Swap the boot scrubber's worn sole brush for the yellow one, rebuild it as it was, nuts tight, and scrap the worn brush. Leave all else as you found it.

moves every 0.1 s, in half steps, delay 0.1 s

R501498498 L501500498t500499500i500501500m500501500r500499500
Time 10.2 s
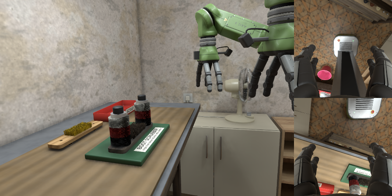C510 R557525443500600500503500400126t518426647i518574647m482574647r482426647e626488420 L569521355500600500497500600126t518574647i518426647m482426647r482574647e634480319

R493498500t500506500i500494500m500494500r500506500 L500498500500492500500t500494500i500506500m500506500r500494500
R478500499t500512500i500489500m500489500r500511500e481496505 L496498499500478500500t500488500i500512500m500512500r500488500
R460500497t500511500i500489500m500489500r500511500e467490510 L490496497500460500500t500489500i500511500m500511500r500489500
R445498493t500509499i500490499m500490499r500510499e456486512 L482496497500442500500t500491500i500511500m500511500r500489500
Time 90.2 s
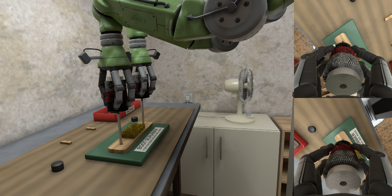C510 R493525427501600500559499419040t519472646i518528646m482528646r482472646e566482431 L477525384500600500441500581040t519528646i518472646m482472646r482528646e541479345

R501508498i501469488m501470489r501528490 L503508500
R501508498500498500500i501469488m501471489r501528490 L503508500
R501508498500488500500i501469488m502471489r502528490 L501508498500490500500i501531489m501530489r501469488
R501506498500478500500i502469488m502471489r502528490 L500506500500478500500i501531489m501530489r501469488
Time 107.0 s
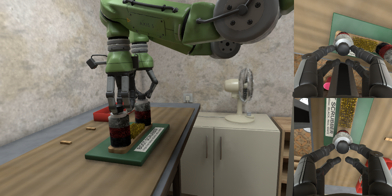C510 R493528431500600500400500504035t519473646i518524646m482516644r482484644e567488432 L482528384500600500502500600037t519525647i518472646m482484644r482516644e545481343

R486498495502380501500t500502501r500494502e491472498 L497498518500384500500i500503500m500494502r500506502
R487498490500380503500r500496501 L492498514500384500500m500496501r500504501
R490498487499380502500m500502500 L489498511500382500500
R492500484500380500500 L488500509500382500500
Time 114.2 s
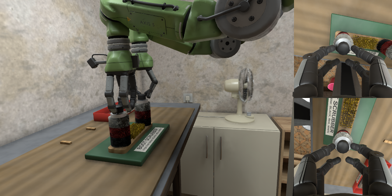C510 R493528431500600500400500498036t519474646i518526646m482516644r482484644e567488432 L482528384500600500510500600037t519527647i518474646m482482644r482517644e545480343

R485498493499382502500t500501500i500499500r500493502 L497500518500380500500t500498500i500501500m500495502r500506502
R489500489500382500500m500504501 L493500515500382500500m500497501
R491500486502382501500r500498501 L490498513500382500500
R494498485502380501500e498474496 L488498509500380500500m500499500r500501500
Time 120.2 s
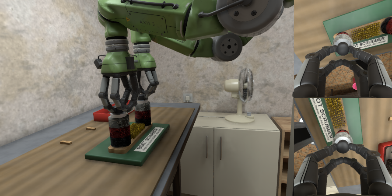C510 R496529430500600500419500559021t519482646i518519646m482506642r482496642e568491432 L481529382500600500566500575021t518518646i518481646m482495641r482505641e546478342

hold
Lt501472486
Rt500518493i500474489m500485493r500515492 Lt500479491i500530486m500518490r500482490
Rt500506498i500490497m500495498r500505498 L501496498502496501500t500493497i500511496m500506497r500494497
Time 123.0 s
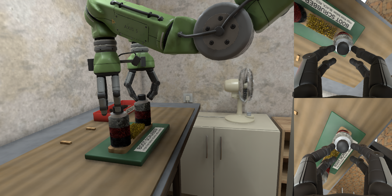C510 R494528423500600500594500533035t519475647i518526647m482525647r482475646e570477430 L473528383500600500525500403036t518526646i518475647m482475647r482525647e537488347

R516498512500382500500e513504503 L511498486500380500500e512500491
R512498514500382500500e510502503 L515500487500380500500e514500491
R508500516500382500500e508502503 L517500491499382502500e514504491
R507500518500382500500e505496504 L519498495500382500500e512510494
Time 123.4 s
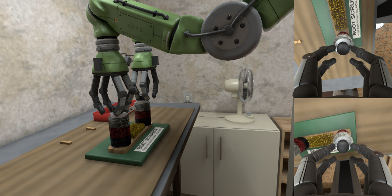C510 R497528425500600500536500593035t519475647i518526647m482525647r482475646e573477431 L476528381500600500590500457036t518526646i518475647m482475647r482525647e540488345

R502500517500388500500e503500502 L520498497500388500500e505506496
R501498511502428501500e499502502 L513498500500428500500
R500498503502472501500
L503500500500496500500
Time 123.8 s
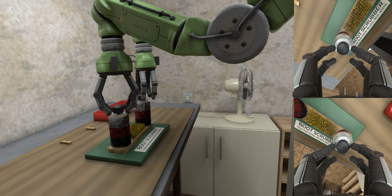C510 R497528428500600500474500596035t519475647i518526647m482525647r482475646e573477431 L478528380500600500598500519036t518526646i518475647m482475647r482525647e542490344

hold
hold
R503498500500502500500t500503500i500497500m500497500r500502500 L500498500500502500500t500498501i500503500m500503500r500496500
Rt500505500i500495500m500495500r500505500 Lt500493501i500505500m500505500r500494500
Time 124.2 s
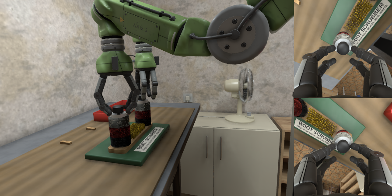C510 R497528428500600500473500596035t519475647i518526647m482525647r482475646e573477431 L478528380500600500598500519035t518526646i518475646m482475647r482525647e542490344

R503500500500504500500t500505500i500495500m500495500 L501500498500504500500t500496500r500494500
R503500500500506500500t500505500i500495500m500495500r500505500 L501500498500506500500t500494500i500505500m500505500r500494500
R501500498500510500500t499500500i500499500m500495500r500505500 L501498498500510500500t500499500i500505500m500505500
R502500497500520500500t500508497i500490497m500490497r500509497 L500498500500520500500t500484494i500522492m500521492r500479491
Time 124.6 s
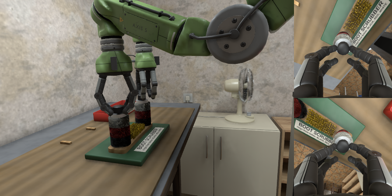C510 R497528428500600500477500597026t519479647i518522647m482519647r482480646e573478431 L478528380500600500599500516026t518521647i518479647m482481647r482518647e542490344

R502500491500558500500t500524489i500467484m500470484r500530485 L493500500500558500500t500469484i500541476m500538477r500461476
R501498486500596500500t500537478i500452467m500456468r500544469 L486500502500596500500t500464478i500548465m500541469r500458468
R498498483499614502500t500539475i500449462m500462469r500538469 L485498506502614501500t500469482i500543472m500528480r500472480
R495496484499616502500t500538477i500451465m500467475r500534475 L486496509502618501500t500471485i500540477m500524485r500475484
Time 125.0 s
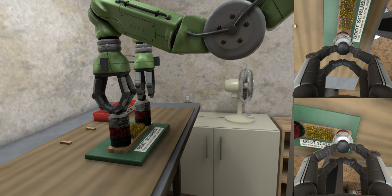C510 R497529426500600500526500597021t518482646i518519646m482504640r482495640e573480431 L476528380500600500594500467021t518518646i518481646m482495641r482504641e541488345

R491496486500618500500t501536480i500452468m500469478r500532478 L489496511500618500500t501472486i500539478r500476485
R489496489500618500500t501535480i500454469m500470479r500531479 L491496516500618500500m500523486
R486496492499618502500t501533482i500454471m500471480r500530480 L497496518500618500500t500473486i500538478r500477485
R486496495499618502500t500532483i500456473m500472481r500528481 L501496518502618501500
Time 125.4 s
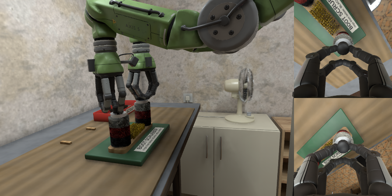C510 R495529423500600500590500544021t519482646i518519646m482504641r482495641e570484430 L473528383500600500536500407021t519518646i518481646m482494641r482504641e539484346

R486496499500618500500t500531484i500457475m500473483r500527483 L504496518500618500500t499474487i500537479m500522487r500478486
R485496503500618500500t500530485i500459476m500475484r500525484 L507496518500618500500
R487496507500618500500t500529485i500460477m500476485r500524485e480508500 L511496516500620500500
R488496509500616500500t500528486i500461478m500477486r500523486e483504499 L515496514500618500500
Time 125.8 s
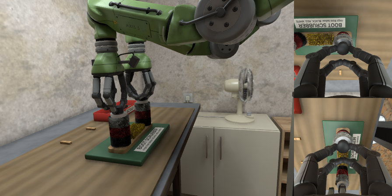C510 R491529423500600500592500461021t519482646i518519646m482504641r482495641e565488430 L473529387500600500453500412021t518518646i518481646m482494641r482504641e538480347

R491496511500616500500t500527487i500463480m500479487r500522487e488498503 L517496511500618500500
R495496514500618500500t500526488i500463481m500479488r500521488e490498503 L520496507500618500500e507492498
R498496516500618500500i500464481m500480488r500520488e492500504 L520496503500618500500e508504496
R501496516500618500500t500525488i500465482m500481489r500519489e495500504 L521496499500618500500t500475488i500536480m500521487r500479487e509504494
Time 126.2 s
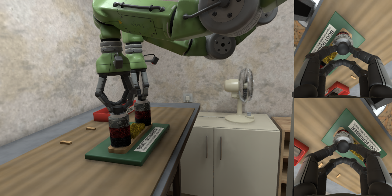C510 R489529426500600499531499405021t518482646i518519646m482505641r482495642e563489430 L476529389500600500402500479021t518518646i518481646m482494641r482504641e540477346

R505496516501618498500t500524489i500466483m500482490e499496504 L521496496500618500500e510500493
R508496516501618498500i499467483m500483490r500517490e502496504 L519496492500620500500e510502493
R510498513500618500500t500523490i499467484m500483491r500517491e505500504 L517496488500618500500e510504493
R514496511500618500500i499468484m500484491r500516491e509502504 L514496485500618500500e512500491
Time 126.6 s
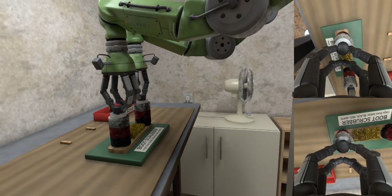C510 R489529429500600500448500415022t518482646i518519646m482505641r482494642e563489431 L480529388500600500421500561021t518518646i518481646m482494641r482504641e543478345

R517498508500616500500t501523490i499469485e510500503 L511496483499618502500e510500493
R518498506500618500500t501522491i499469486m500485492r500515492e513496503 L507496480499620502500e509504492
R519498502500618500500t501521491i499471487m500486493r500514493e516498502 L503496480500620500500e506502495
R520498497498618499500t500520491i499472487m500487493r500513493e514500501 L499496482500618500500e504500495
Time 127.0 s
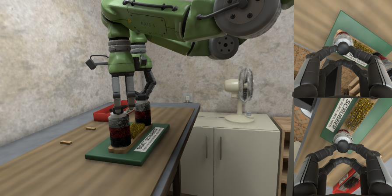C510 R492529431500600500401500483022t519482646i518519646m482505642r482494642e566489432 L482529385500600500495500600021t518518646i518481646m482494641r482504641e545479343

R519498495498618499500t500519492i499473488m500488494r500512494e513504500 L496496482500618500500e502498497
R516498492500610500500t500518493i499474489m500490495r500510495e511508499 L492496484500610500500e501496498
R510498493500570500500i499475489 L494496491500572500500
Rt500517493i499476490m500491495r500509495
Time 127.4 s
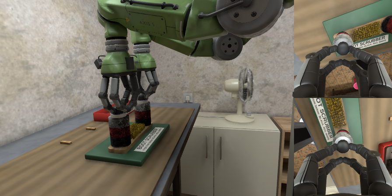C510 R496529430500600500419500559022t518482647i518520646m482505642r482494642e569490432 L481529382501600500568500573021t518518646i518481646m482494641r482504641e546478342

R501498498500504500500i499476490m500491496r500509496
Ri499477490m500492496r500508496
Rt500513495i499483493m500494497r500506497 Lt500481492i500528487m500516492r500484492
Rt500504499i500494498m500498499r500502499 Lt500493498i500510497m500506498r500494498
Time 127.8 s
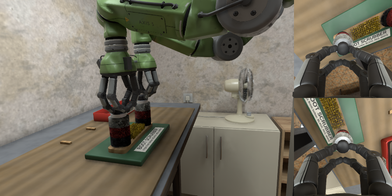C510 R496529430500600500422500563022t518481647i518520646m482505642r482494642e569490432 L481529381501600500572500570021t518518646i518481646m482494641r482504641e546478342

R502498501500498500500t500499500i500501500m500501500r500499500 L503496500500498503500t500501500i500499500m500499500r500501500
R502498501500494500500t500499500m500501500 L503498500502494501500t500501500
R500498500500486500500t500499500i500501500m500502500r500499500 L503498500500486500500t500501499i500499499m500499499r500501499
R495498504500448500500t500498500i500502500m500502500r500498500 L505498506500448500500t500501500i500499500m500498500r500502500
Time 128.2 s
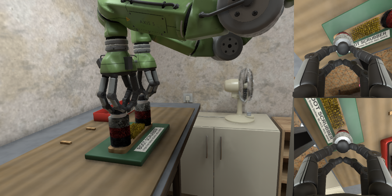C510 R496529430500600500420500560027t518479647i518522647m482507642r482492643e569490432 L481528381500600500569500572026t518521647i518479647m482492642r482506642e546478342

R488498506499406502500t500495500i500505500m500508501r500492501 L510498513500406500500t500504499i500495500m500492501r500508501
R485500503500384500500t500494500i500506500m500513503r500487503 L508500516500384500500t500505500i500494500m500488503r500513503
R484500501500382500500t500496499i500503500m500514503r500487503 L507500518500380500500i500496500m500488504r500514504
R485498496500382500500t500500499i500499500m500510503r500491503 L502500517500380500500t500500501i500499500m500490503r500511503
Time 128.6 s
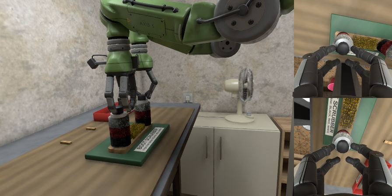C510 R493529431500600500400500498037t518474647i518527647m482516644r482483644e567487432 L482528384500600500510500600036t518526646i518474646m482483644r482516644e545481343

R485498493500380503500i500498500m500506502r500494502 L498500516500380500500i500501500m500494502
R489498489500380503500r500497501e494478498 L493500515500380500500m500496501r500504501
R491500486500380500500m500502500r500498500e494476498 L490498513500382500500
R495498484500380500500e495476496 L487498510500380500500
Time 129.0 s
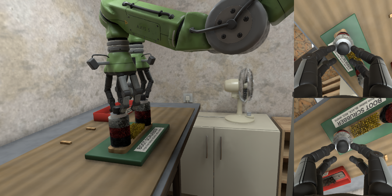C510 R490529430500600500437500422035t518474646i518525647m482524647r482475647e565483432 L481528388500600500430500571035t518525647i518474646m482476646r482524646e542486345

R496498482500380500500m500501500e498480496 L487500507500380500500e481514511
R499498482502382501500e502480497 L485498503500380500500e486502509
R503500482500382500500 L486498499500380500500e487500507
R511500483500382500500 L485498496500382500500e488502506
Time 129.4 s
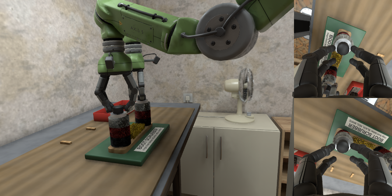C510 R489529426500600500519500402035t518474646i518525647m482525646r482475647e564478431 L477528389500600500400500492035t518525647i518474646m482475646r482525646e539488347

R512498484499380502500 L486498492500382500500e490500503
R515498487499380502500e513496500 L487498487500380500500e494500501
R517498491500382500500e513506500 L491498486499380502500e496502499
R520500493500380500500e513508500 L494498485499380502500e500502497
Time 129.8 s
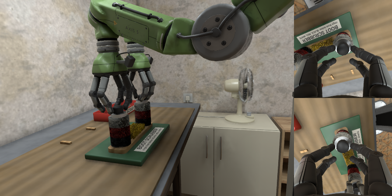C510 R491529423500600500588500452035t518474646i518525647m482525646r482475647e567475430 L474528387500600500442500419035t518525647i518474646m482475646r482525646e537488348

R520498497500380500500e514504501 L498498483500380500500e502500494
R519498502502380501500e516504502 L502500481500380500500e506500492
R519500505502382501500e516506502 L505500481500380500500e509500492
R518500509500382500500e515504504 L509500482500382500500e512500491
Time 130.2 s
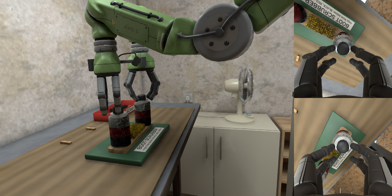C510 R494528423500600500593500536035t518474646i518525647m482525646r482475647e570477430 L473528383500600500525500403035t518525647i518474646m482475646r482525646e537488347

R516498512500380500500e512502504 L512498484500382500500e514500491
R512498514500380500500e509502502 L516498489500380500500e514500491
R508500516500380500500e506502502 L518498493499380502500e516502492
R504500518500380500500e503500502 L519500495500380500500e515504494
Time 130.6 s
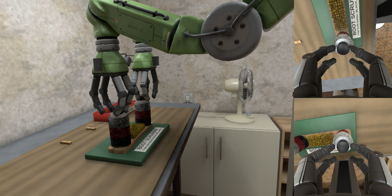C510 R497528425500600500533500594035t518474646i518525647m482525646r482475647e573477431 L476528381500600500590500457035t518525647i518474646m482475646r482525646e540488345

R502500517500388500500e502492501 L518500496500388500500
R503500510500428500500e502490501 L511500499500428500500
Re500496500 L507498500500472500500
L503498500
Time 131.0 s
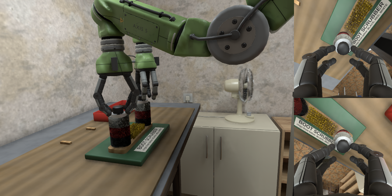C510 R497529428500600499470501595035t518474646i518525647m482525646r482475647e574476432 L478528380500600500598500520035t518525647i518474646m482475646r482525646e542490344

hold
Rt500502500i500497500m500497500r500503500 Lt500496499i500502500m500502500r500498500
Rt500507500i500491500m500492500r500508500 L503500500500502500500t500491499i500508500m500508500r500492500
R502498501502502501500t500511501i500489500m500489500r500511500 L503500500500504500500t500494500i500511500m500511500r500489500
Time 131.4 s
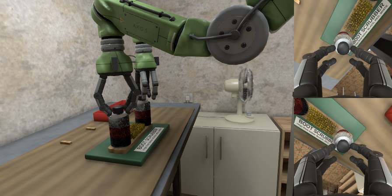C510 R497529428500600500470500595032t518476646i518524647m482524647r482476647e574476432 L478528380500600500598500520032t518523647i518475646m482476646r482524646e542490344

R501498498502504501500t500503499i500493498m500494498r500506498 L501498498500504500500t500497499i500504499m500504499r500496499
R501500498500506500500t500517492i500472487m500476488r500525488 L501500498500506500500t500482492i500525489m500523489r500477489
R501500498500510500500t500532481i500454469m500460472r500540472 L500500500500510500500t500467481i500543472m500539473r500461473
R502498497500520500500t500537476i500448460m500459467r500541467 L497498500500520500500t501461475i500551461m500542466r500458466
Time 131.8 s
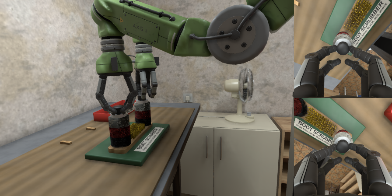C510 R497529428500600500473500596023t518480646i518519646m482506641r482494641e574477431 L478529380500600500599500516023t518519646i518480646m482494641r482506641e542490344

R503496490500554500500i500450462m500466474r500533474 L493498500500554500500t501463476i500550463m500533474r500467474
R502496484500592500500t501539476i500447460m500464473r500536472 L487496500502592501500t500461475i500551462m500535473r500465473
R498496483499610502500i500447459 L485496506502610501500r500465474
R495496484499614502500m500464472 L486496509502614501500
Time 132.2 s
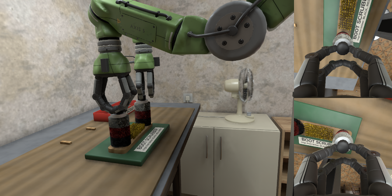C510 R497529426500600500520500598021t518482645i518519646m482504640r482495640e573479431 L476529380500600500595500469021t519518645i518481645m482495639r482505639e541488344

R494496485499616502500 L489496511500614500500
R490496487500616500500 L489496514500612500500e491474506
R487496490500614500500 L495494516502614501500e494474505
R486496495499614502500 L498496519502614501500e496476505
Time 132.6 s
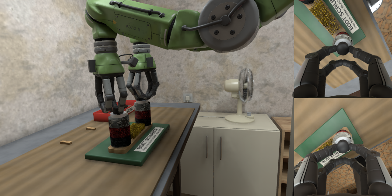C510 R495529423501600500586499550021t518482645i518519646m482504640r482495640e570483431 L473529382500600500541499409021t518518645i518481645m482495640r482504640e539484346

R486494499499614502500 L501496518500614500500
R484496501500614500500 L507496518500612500500
R486496505502616501500 L509496517500612500500
R488494509502616501500 L513496515500614500500
